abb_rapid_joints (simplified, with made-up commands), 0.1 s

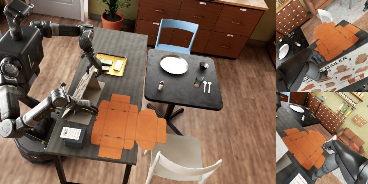R joints 51 60 -19 107 74 -83 12, 493 -324 286, 8 12 -99, 94 33 11, 96, tips 15 -12 123, 21 106 124, 4 106 125, -13 107 122, -28 104 102. L joints 90 18 -68 99 70 -99 74, 455 -16 281, -27 -12 -96, -96 8 26, 34, tips 15 -21 124, 21 -70 125, 4 -71 125, -12 -71 122, -28 -71 109. Torso joints 290. Base. Camera 738 -1106 1385, 2 67 -74, 99 11 13
T_ROB_R: MoveAbsJ [51.1,59.5,-19.1,107.0,73.9,-83.3,11.8], v10, fine, tool0;
T_ROB_R: g_MoveTo 96.0;
T_ROB_R: Set_thumb [14.9,-12.0,123.1];
T_ROB_R: Set_index [21.1,105.6,124.2];
T_ROB_R: Set_middle [4.0,106.3,125.3];
T_ROB_R: Set_ring [-12.5,106.7,121.6];
T_ROB_R: Set_little [-28.1,104.4,102.2];
T_ROB_L: MoveAbsJ [89.6,17.9,-67.5,99.0,70.5,-98.8,74.3], v10, fine, tool0;
T_ROB_L: g_MoveTo 34.3;
T_ROB_L: Set_thumb [15.1,-21.5,124.1];
T_ROB_L: Set_index [20.9,-70.5,125.4];
T_ROB_L: Set_middle [4.2,-71.1,125.2];
T_ROB_L: Set_ring [-12.3,-71.3,121.7];
T_ROB_L: Set_little [-27.7,-71.0,108.9];
Set_torso [289.9];
Set_base [0.0,0.0,0.0];

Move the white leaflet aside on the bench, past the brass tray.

T_ROB_R: MoveAbsJ [51.1,59.6,-19.0,107.1,73.9,-83.3,11.8], v10, fine, tool0;
T_ROB_L: MoveAbsJ [86.7,18.7,-68.9,102.0,68.2,-97.5,76.2], v200, fine, tool0;
T_ROB_L: g_MoveTo 27.3;
T_ROB_L: Set_thumb [15.1,-23.8,124.1];
T_ROB_L: Set_index [20.9,-65.5,125.3];
T_ROB_L: Set_middle [4.2,-66.1,125.2];
T_ROB_L: Set_ring [-12.3,-66.3,121.7];
T_ROB_L: Set_little [-27.7,-66.0,108.9];
Set_base [-0.2,-0.3,0.0];
